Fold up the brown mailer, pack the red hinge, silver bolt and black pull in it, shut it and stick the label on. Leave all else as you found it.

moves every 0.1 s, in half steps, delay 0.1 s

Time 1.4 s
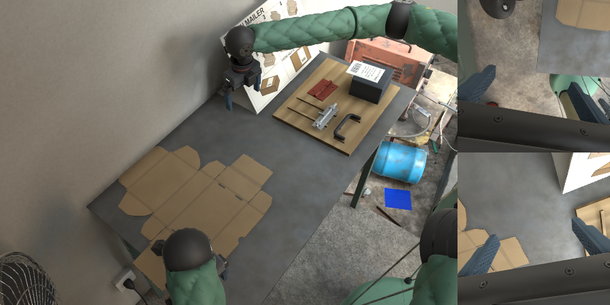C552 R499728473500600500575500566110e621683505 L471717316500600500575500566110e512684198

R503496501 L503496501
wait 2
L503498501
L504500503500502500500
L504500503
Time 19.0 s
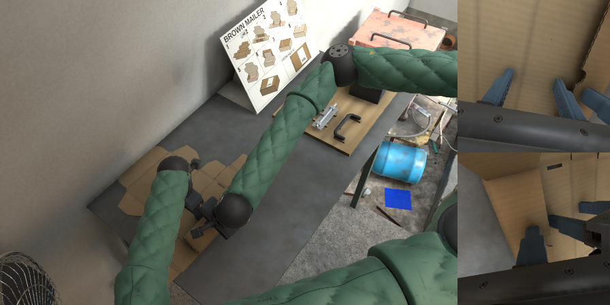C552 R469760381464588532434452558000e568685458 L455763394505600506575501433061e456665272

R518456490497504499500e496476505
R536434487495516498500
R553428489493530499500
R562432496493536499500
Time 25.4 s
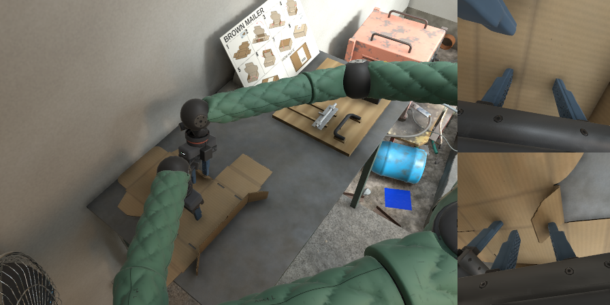C552 R463752417497595469568525569044e587707469 L455763394505600506575501434061e456665272

R520494512503496480500
R522496515504496477500
R522496515502496478497
R519498514502494478500
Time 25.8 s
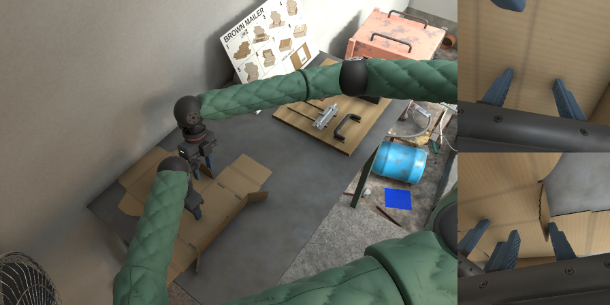C552 R467751420513595470569513572044e583704467 L455763394505600506575501434061e456665272

R515502515502494478500
R513502516502494478497
R513502516502494478500
R509500509499496487497
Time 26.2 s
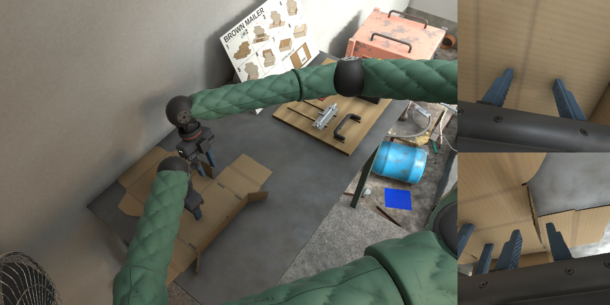C552 R470752423529591472566501575038e578700463 L455763394505600506575501434061e456665272

hold
R503496501500500500497
hold
R504498498501500502497
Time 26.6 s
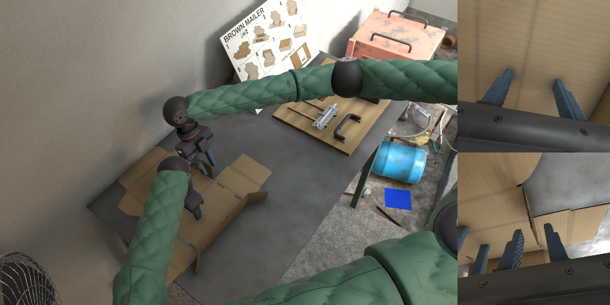C552 R470752424532591472566500575032e578700463 L455763394505600506575501434061e456665272

R504498500
R503498501500500500497
hold
R502496499500500500497
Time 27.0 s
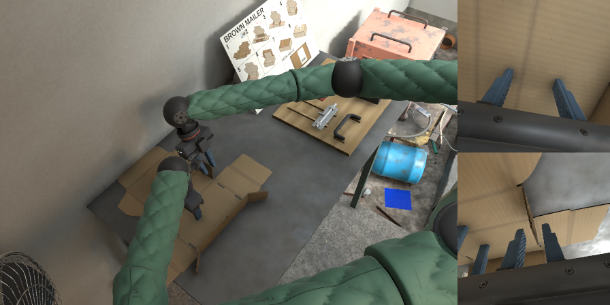C552 R470753424531591472566500575026e578700463 L455763394505600506575501434061e456665272

hold
R503496501500500500497
R503498501
R502498499500500500497
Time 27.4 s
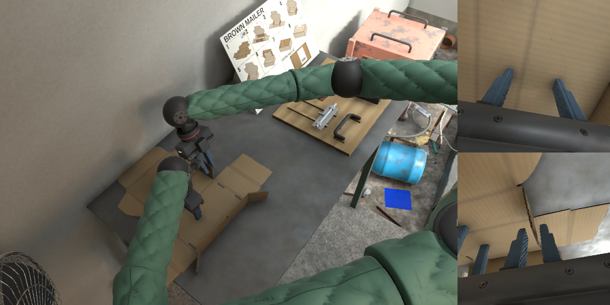C552 R470752424532591472566500575020e578700463 L455763394505600506575501434061e456665272

hold
R504496500500500500497
R504496500
R503498501500500500497
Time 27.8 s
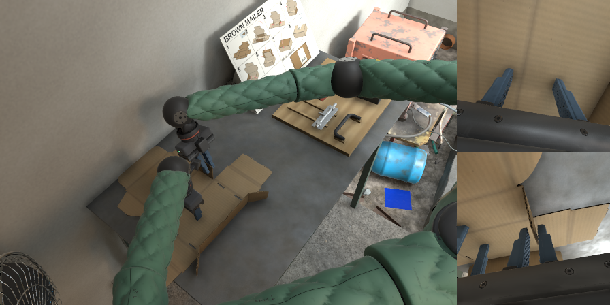C552 R470752424532591472566500575014e578700463 L455763394505600506575501434061e456665272

R502498499
R502498499500500500497
hold
R504496500501500502497
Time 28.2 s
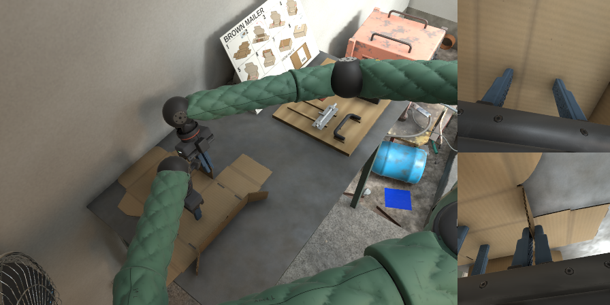C552 R470753424532591472566500575006e578700463 L455763394505600506575501434061e456665272

hold
hold
R503496501
hold
R503496501499500498507 L504510500
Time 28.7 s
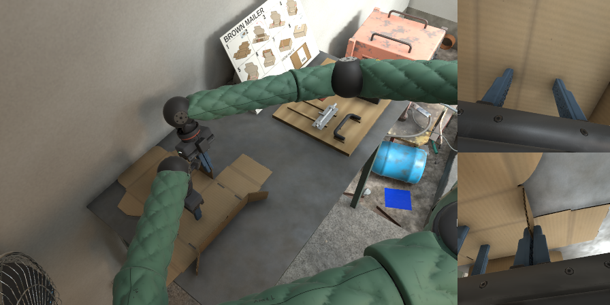C552 R470753423531591472566500575002e578700463 L455763394505600506575501434061e456665272

L506494499
L511478494
R504496500 L526478481
L542486465
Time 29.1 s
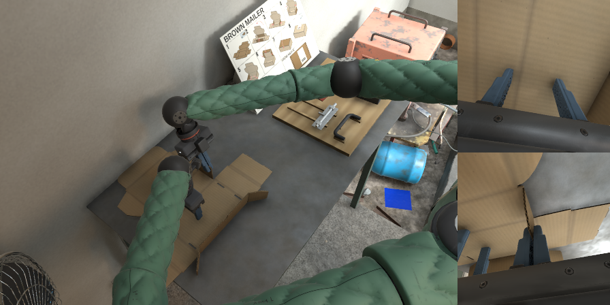C552 R470753424532591472566500575002e578700463 L457761392504600507575501434062e457664269

L551496456
L547500461
L529508477
L512514493
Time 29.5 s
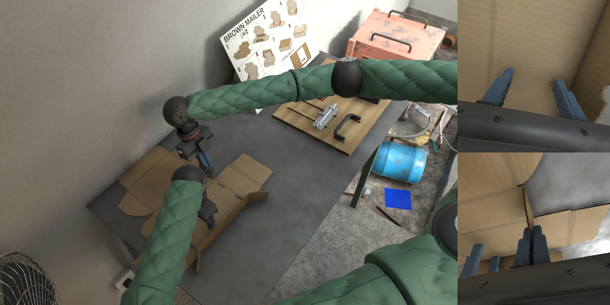C552 R470752424532591472566500575002e578700463 L465761385504600508575502434062e459664262

L504520500
R504498498502500504500 L503520501
R510494492511500512500 L502518499
R516494487519500522500e518496524
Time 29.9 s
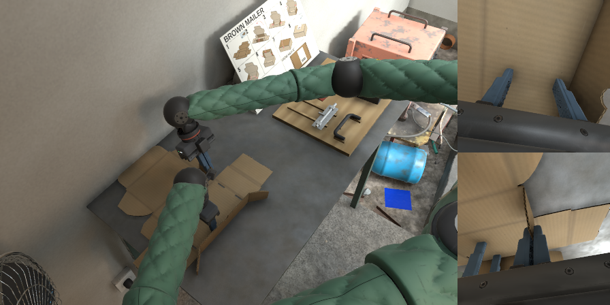C552 R470752423530592474566500575002e578700463 L466763385505600507575501434062e459665262

R521494484521500525500
R522496481520500523500
R522498479522498524500
R522502479522498524500
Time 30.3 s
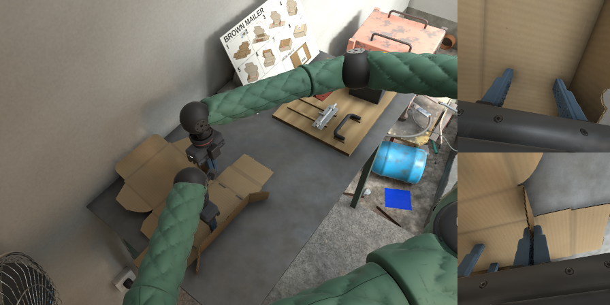C552 R473752421511599490567500575003e585700471 L466763385505600506574501433062e459665263

R522506479521498525500
R522510479520498523500
R523514480520498523507
R522518481520500523500e513504511
